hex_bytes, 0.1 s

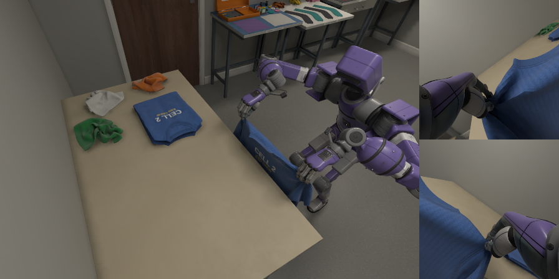R 183 759 866, -27 95 -16, -83 -31 -46, 0, tips 16 47 121, 19 58 126, 3 54 124, -13 50 122. L 369 759 527, -28 95 -15, 83 31 46, 0, tips 16 -47 121, 24 -58 126, 4 -54 124, -13 -49 121. Base. Camera 1697, 1 73 69, 100 -2 0

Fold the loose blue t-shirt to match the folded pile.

800800800800800800FFF800800800800800800800800800800800800800800800800800800FFF800800800800800800800800800800800800853800800
